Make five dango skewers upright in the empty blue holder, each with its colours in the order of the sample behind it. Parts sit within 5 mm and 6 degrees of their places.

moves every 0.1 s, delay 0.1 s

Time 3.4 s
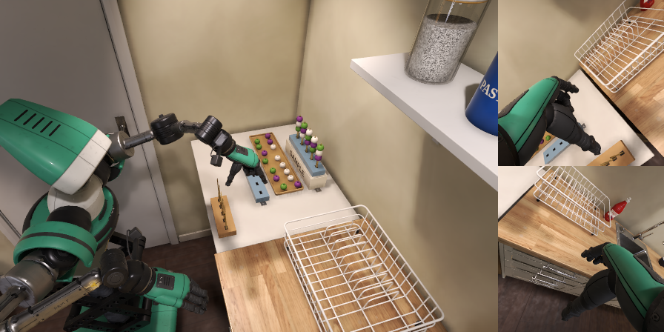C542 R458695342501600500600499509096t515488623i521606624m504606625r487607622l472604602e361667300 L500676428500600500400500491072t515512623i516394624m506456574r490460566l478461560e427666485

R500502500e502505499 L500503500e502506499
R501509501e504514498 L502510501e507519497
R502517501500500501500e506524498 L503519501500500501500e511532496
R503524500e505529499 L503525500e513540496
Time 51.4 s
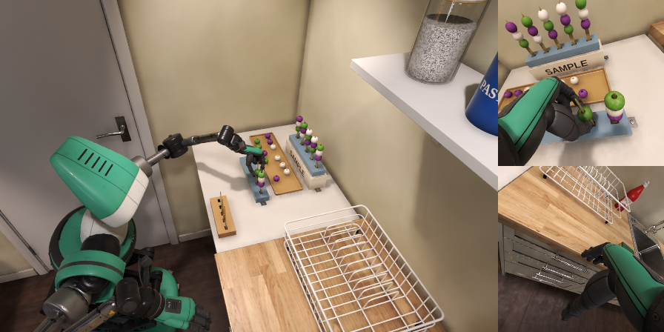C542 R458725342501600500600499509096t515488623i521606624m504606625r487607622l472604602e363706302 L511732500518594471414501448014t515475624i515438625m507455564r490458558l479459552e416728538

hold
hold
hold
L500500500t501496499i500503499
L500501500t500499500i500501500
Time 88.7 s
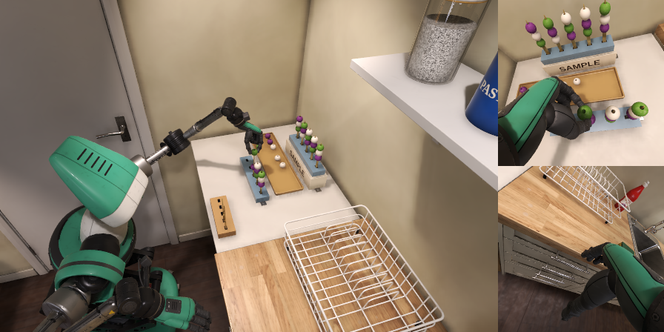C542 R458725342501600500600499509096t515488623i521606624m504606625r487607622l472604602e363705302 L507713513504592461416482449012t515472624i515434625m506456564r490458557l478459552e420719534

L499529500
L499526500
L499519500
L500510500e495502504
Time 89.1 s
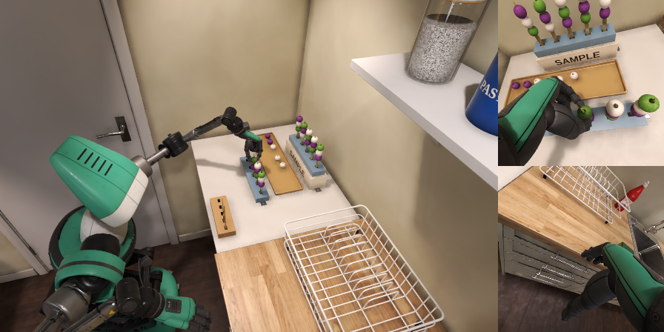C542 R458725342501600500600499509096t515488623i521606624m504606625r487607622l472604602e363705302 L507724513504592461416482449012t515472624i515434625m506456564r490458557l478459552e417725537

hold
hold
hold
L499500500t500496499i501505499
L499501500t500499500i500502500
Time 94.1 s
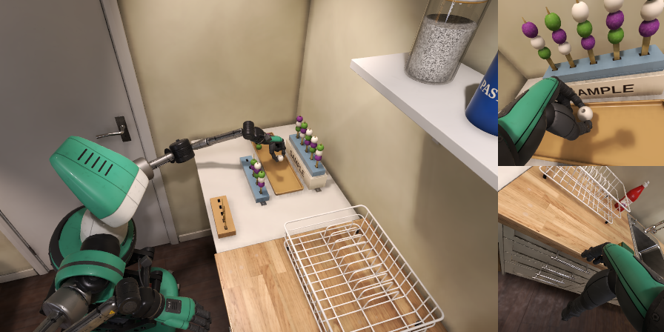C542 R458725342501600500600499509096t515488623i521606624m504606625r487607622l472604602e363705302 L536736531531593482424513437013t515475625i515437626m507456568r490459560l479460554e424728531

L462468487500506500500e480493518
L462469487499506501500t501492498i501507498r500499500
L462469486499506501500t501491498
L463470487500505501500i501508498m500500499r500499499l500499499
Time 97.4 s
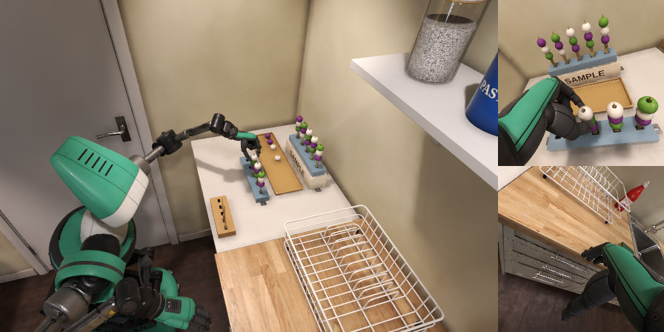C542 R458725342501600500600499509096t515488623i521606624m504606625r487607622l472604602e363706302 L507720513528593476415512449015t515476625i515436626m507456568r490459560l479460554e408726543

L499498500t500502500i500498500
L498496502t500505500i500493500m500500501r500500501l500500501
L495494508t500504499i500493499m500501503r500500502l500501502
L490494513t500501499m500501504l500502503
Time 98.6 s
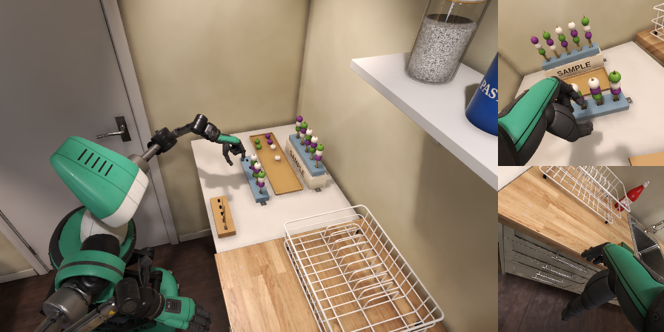C542 R458725342501600500600499509096t515488623i521606624m504606625r487607622l472604602e363706302 L488718499522594472410509457022t515479625i515428625m506456574r490459565l479461559e402726547

L485513451499506503500e515500492
L486515451499506503500
L487516451499506503500
L487516452499506503500
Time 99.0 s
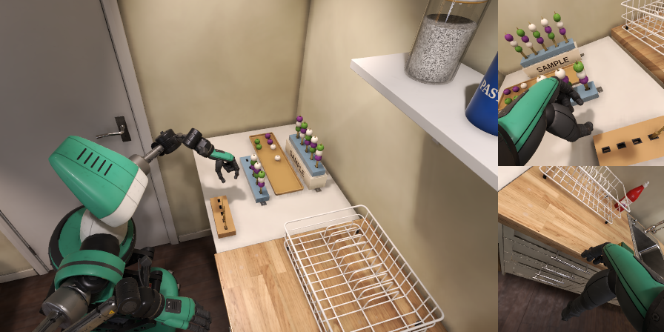C542 R458725342501600500600499509096t515488623i521606624m504606625r487607622l472604602e363705302 L481724478517594470406505465022t515479625i515428625m506456574r490460566l478461559e407726544

L488515454499506503500
L489513458499505502500
L491510468499504502500e515501489
L494507479e509498493
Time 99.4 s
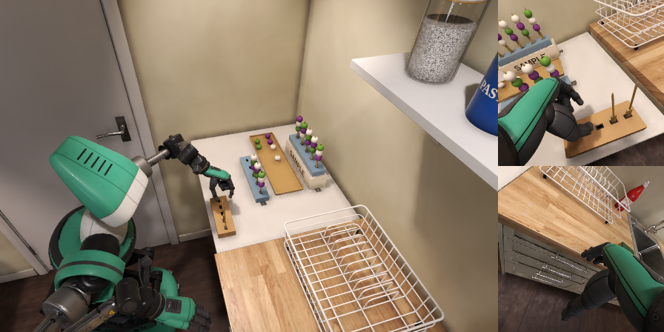C542 R458725342501600500600499509096t515488623i521606624m504606625r487607622l472604602e363705302 L477730459511594468404502472022t515479625i515428625m506456574r490460566l478461559e417728537

L497503490e505499496
L499500497500501500500
hold
hold
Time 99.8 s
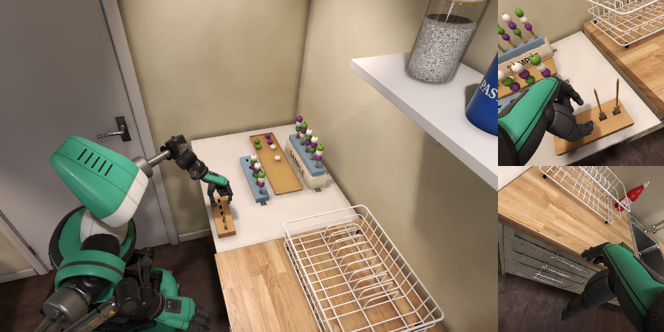C542 R458725342501600500600499509096t515488623i521606624m504606625r487607622l472604602e363705302 L476731455510594467403501474022t515479625i515428625m506456574r490460566l478461559e420727535

L501505495t500496499i500502500
L502510489t500494499i500504500
L503514485
L504515484t500497500i500504500
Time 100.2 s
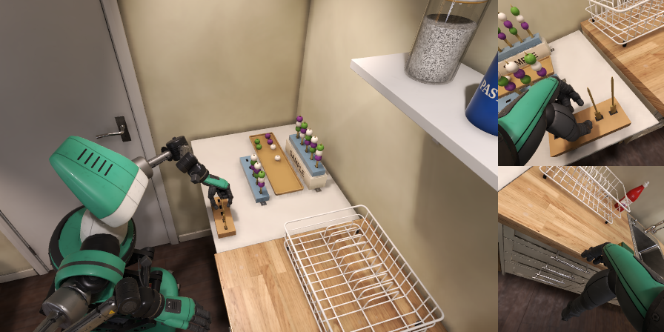C542 R458725342501600500600499509096t515488623i521606624m504606625r487607622l472604602e363705302 L476734452509594467403501474017t515475624i515430625m506456574r490460566l478461559e421728534

L503514487t500498500i500504500
L502512492t500498500i500504500
L500507496t500497500i500504500
Li500504500
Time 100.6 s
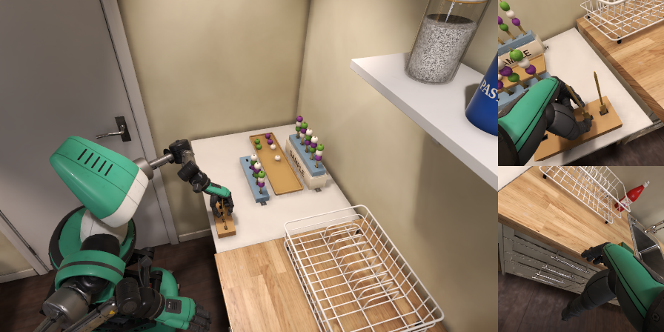C542 R458725342501600500600499509096t515488623i521606624m504606625r487607622l472604602e363705302 L477739448509594467403501474012t516472624i516434625m506456574r490460566l478461559e424730531

Lt500497500i500504500
Lt499497500i500504500
L500500500t499497500i500504500
Lt499497500i500505500
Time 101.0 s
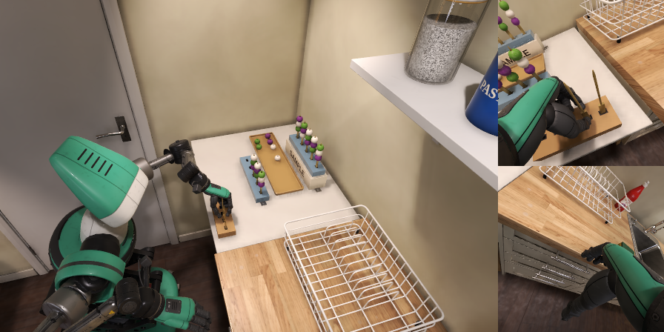C542 R458725342501600500600499509096t515488623i521606624m504606625r487607622l472604602e363705302 L477740448509594467403501474006t515468624i516439625m506456574r490460566l478461559e424731531

Lt500497500i500505500
Lt500497500i500505500
Lt500497500i500505500
Lt500497500i501505500
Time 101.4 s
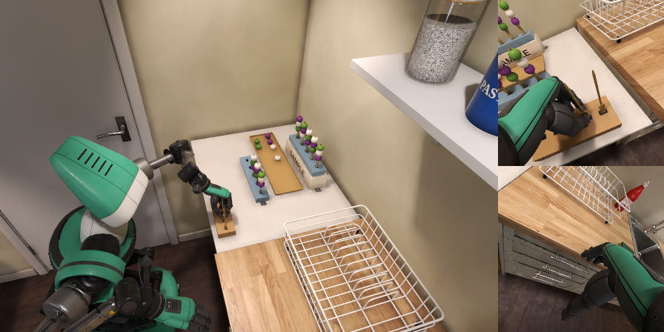C542 R458725342501600500600499509096t515488623i521606624m504606625r487607622l472604602e363705302 L478740448509594467403501474000t515465624i516444626m506456574r490460566l478461559e424731531

Lt500497500
L500498500t500496500i500502499
L500490500t500497499i500505498
L500480501t501493498i502509497m500500497r500500497l501499498
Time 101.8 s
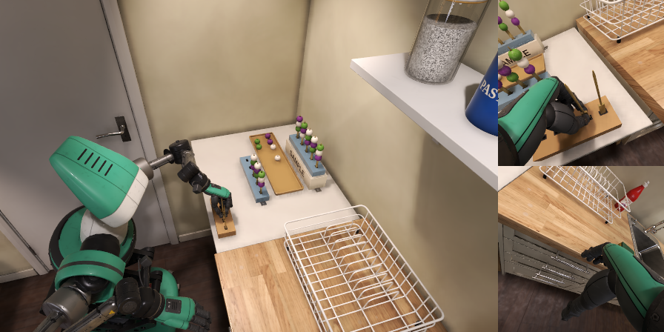C542 R458725342501600500600499509096t515488623i521606624m504606625r487607622l472604602e363705302 L478739448509594467403501474000t515463625i516447626m506456574r490460566l478461559e424731531

L500475506
L499476513i502509497m500500497r500500497l501499497
L498484528500499500500t501492497m500500497r500500497e484494516
L498494543500498500500i500508497m500500497l500500498e471500527
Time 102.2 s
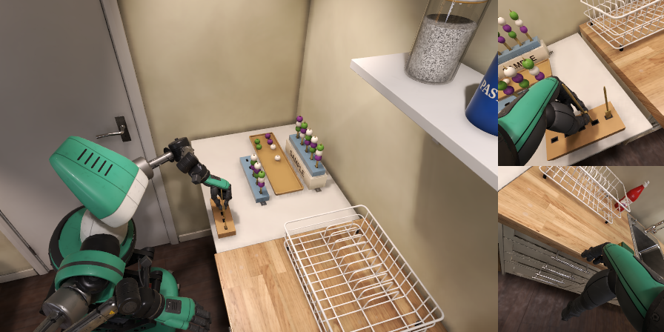C542 R458725342501600500600499509096t515488623i521606624m504606625r487607622l472604602e363705302 L477731450509594467403501474000t515463624i518448626m506456571r490460563l479460557e424727531

L497500553500498500500m500500497r500500497l500500498e461504532
L497501556500498500500e456503531
L499501555500498500500t501493498m500500497r500499497l500499498
L503501555500498500500
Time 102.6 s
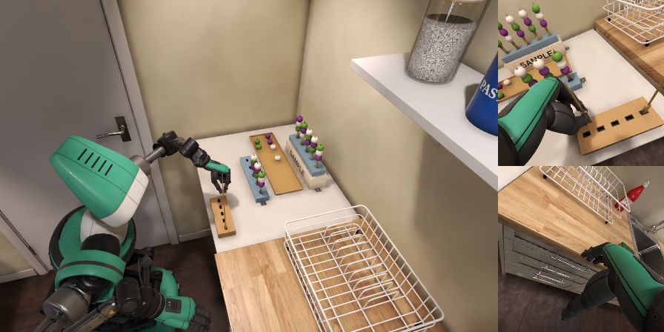C542 R458725342501600500600499509096t515488623i521606624m504606625r487607622l472604602e363705302 L476730473511594467404501471000t515463624i517449625m506456567r490460560l479460554e409728543

L510501554500497500500m500500497l500499498
L517501553500497500500
L524501550t502492498m500499498r500499499
L529501547500498500500
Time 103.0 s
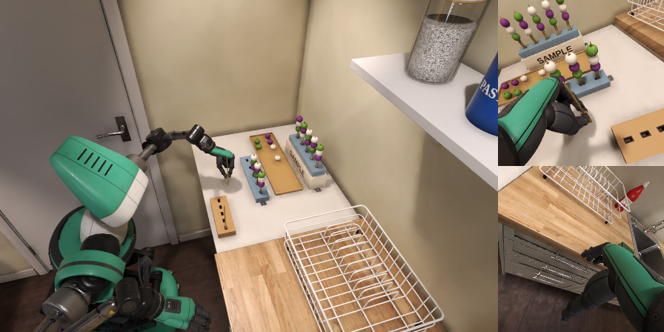C542 R458725342501600500600499509096t515488623i521606624m504606625r487607622l472604602e363705302 L481730496512594468405501468000t515463624i517449625m506456564r490459558l478459552e394728549

L533502545500497500500
L535502542501497500500
L536502540501497500500
L535501536
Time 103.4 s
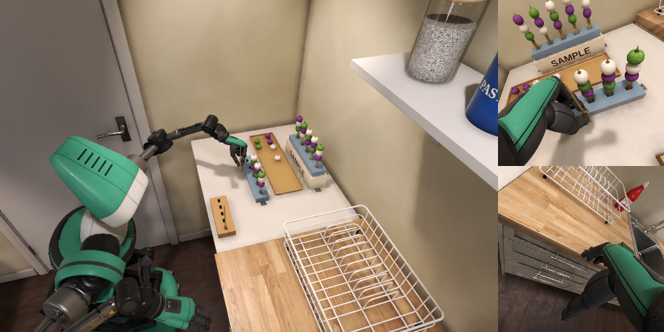C542 R458725342501600500600499509096t515488623i521606624m504606625r487607622l472604602e363705302 L494731515512594468406500465000t515463624i517449625m506455563r490458557l478459552e396730549

L528501528500498499500e514497494
L519500519e509497496
L509499509
hold
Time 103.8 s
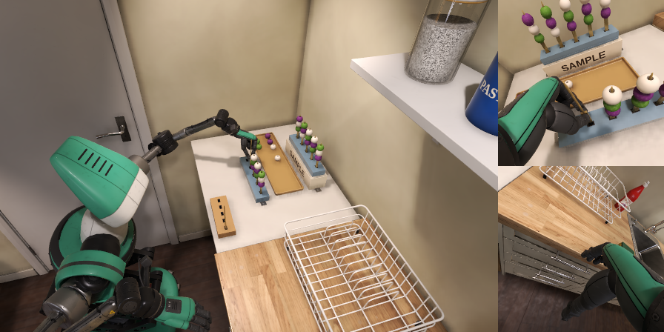C542 R458725342501600500600499509096t515488623i521606624m504606625r487607622l472604602e363705302 L504732526513594468407500463000t515463624i517449625m506455563r490458557l478459552e402729546

L500499500
hold
L499500500501499500500
L499501499501498500500
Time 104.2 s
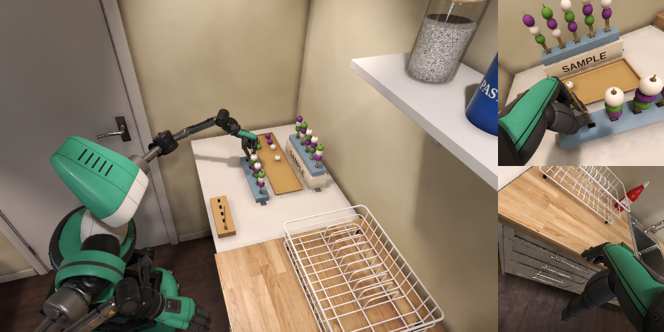C542 R458725342501600500600499509096t515488623i521606624m504606625r487607622l472604602e363706302 L505731526513594468407501463000t515463624i517449625m506455563r490458557l478459552e403729546

L498503499501497499500
L498504499501497499500
L497503499501497499500
L497503499501497499500
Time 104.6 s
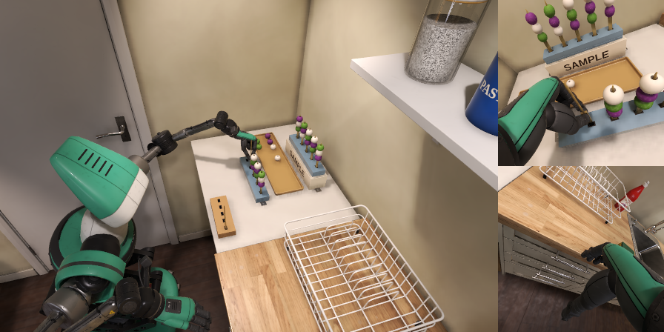C542 R458725342501600500600499509096t515488623i521606624m504606625r487607622l472604602e363706302 L504733526515594470409502459000t515463624i517449625m506455563r490458557l478459552e402730546

L498503500501497499500
L499503500
L499503500
L500503500
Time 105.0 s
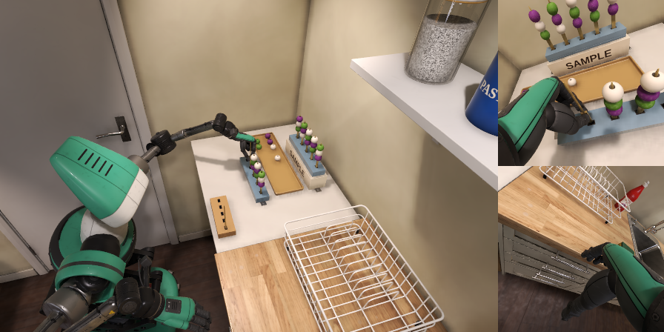C542 R458725342501600500600499509096t515488623i521606624m504606625r487607622l472604602e363706302 L504734526517594472410503456000t515463624i517449625m506455563r490458557l478459552e400730547

L500503500
L500503500i501507498r499499499l500500499
L499504500
L499505500
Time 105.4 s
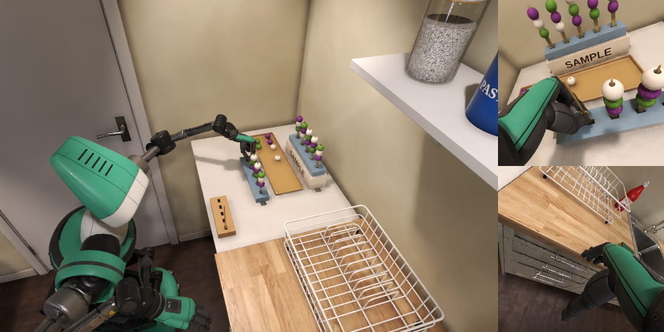C542 R458725342501600500600499509096t515488623i521606624m504606625r487607622l472604602e363706302 L504736526517594472410503456000t515463624i516448626m506455563r490458557l478459552e399730547

L500506500
L500505500
L500505500
L500505500
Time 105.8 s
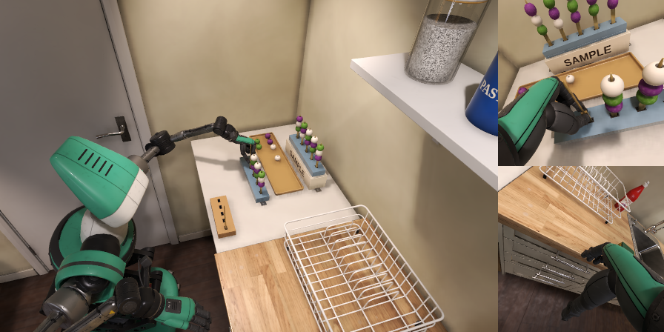C542 R458725342501600500600499509096t515488623i521606624m504606625r487607622l472604602e363706302 L504738526517594472410503456000t515463624i517449626m506455563r489457556l478459551e399731548

L500505500
L499503500
hold
hold
